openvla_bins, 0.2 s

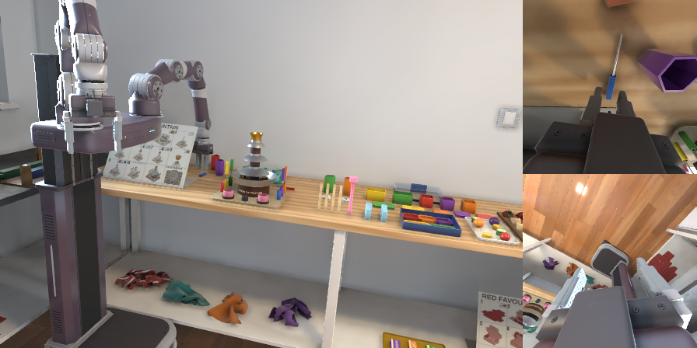R -400 -65 949, -6 96 26, -87 8 -48, 94. L -298 -33 2001, -6 97 24, 90 15 -40, 30. Base. Camera 1337, 6 -97 -25

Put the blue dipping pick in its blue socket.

128 128 128 128 128 128 255 128 128 128 128 127 128 81 128 128 128
